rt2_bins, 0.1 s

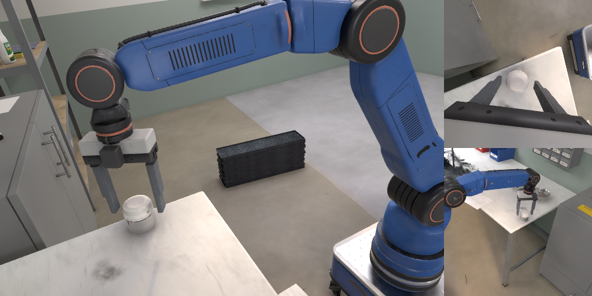R 1039 -207 53, 0 0 -100, -86 51 0, 90. Camera 1050 321 442, -33 -81 -49, -90 43 -10

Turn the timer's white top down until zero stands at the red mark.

0 128 128 128 128 128 128 151
